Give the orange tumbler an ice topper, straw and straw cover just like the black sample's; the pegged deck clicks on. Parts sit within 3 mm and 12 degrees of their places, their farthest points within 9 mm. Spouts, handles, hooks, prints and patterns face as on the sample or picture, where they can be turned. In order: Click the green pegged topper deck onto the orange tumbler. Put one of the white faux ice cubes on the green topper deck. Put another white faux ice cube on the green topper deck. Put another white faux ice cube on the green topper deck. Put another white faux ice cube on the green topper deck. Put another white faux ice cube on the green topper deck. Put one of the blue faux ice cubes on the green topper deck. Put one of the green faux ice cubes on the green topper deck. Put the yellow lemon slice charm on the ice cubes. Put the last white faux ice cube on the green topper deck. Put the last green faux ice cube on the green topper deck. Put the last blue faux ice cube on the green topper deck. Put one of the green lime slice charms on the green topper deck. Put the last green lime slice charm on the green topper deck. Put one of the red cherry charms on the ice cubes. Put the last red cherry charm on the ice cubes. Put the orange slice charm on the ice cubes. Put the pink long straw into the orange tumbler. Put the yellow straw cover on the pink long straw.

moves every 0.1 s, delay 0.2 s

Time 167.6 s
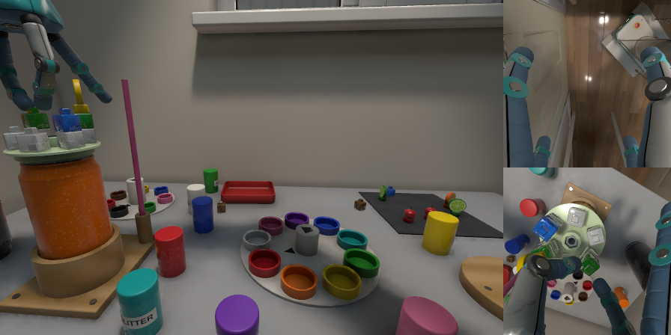C517 R437504316502600498409503541022t500482623i589500615m500518622r413500616e508455322 L398479237500600499574500567126t500573623i573500623m500427623r427500623e379456175 E458516

R529476512500509500500i503500497r495500495e526484512
R539487516500509500500m500501500e538488519
R546494520500510500500e546494523
R550498522500510500500r495500496e549498522
R550499522500509500500e550499518
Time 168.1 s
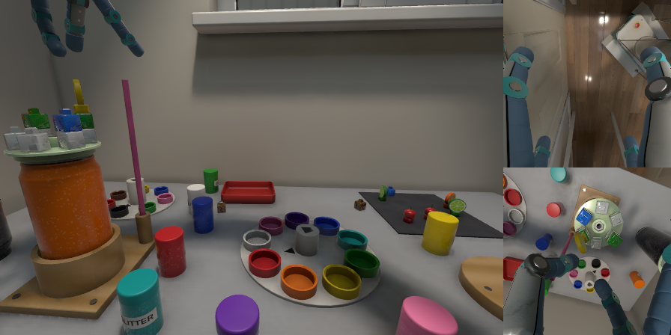C517 R449490321502600498416502554027t500480623i595500609m500520623r409500613e520447326 L398479237500600499574500567126t500573623i573500623m500427623r427500623e379456175 E458516

R549499521500509500500r495500496
R549498521500510500500
R550499521500510500500
R550499521500509500500
R550499522500509500500
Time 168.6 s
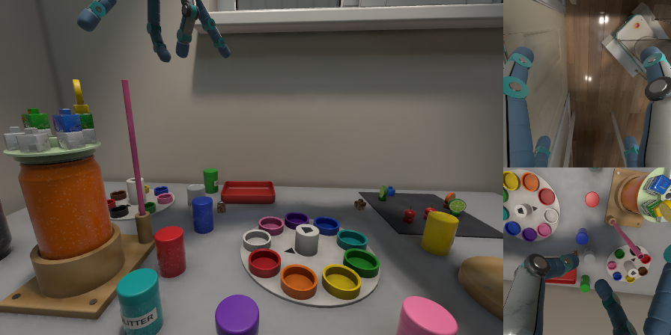C517 R476489334501600498427502569028t500479623i596500609m500521623r405500610e548447336 L398479237500600499574500567126t500573623i573500623m500427623r427500623e379456175 E458516

R549499521500510499500e545502496
R549500521500510499500e544503493
R548504521500510500500e543506491
R546511520500510500500e540508490
R544517519500509500500
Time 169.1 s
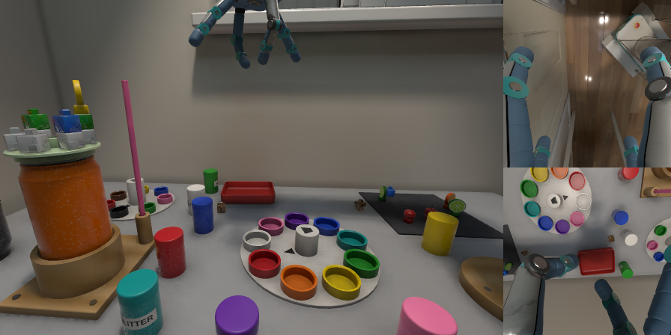C517 R504490346500600498441502581028t500479623i596500609m500521623r404500609e574449335 L398479237500600499574500567126t500573623i573500623m500427623r427500623e379456175 E458516

R542523518501509500500
R542527518501510500500
R542529518500510499500
R540529517500509499500
R540530517500509500500
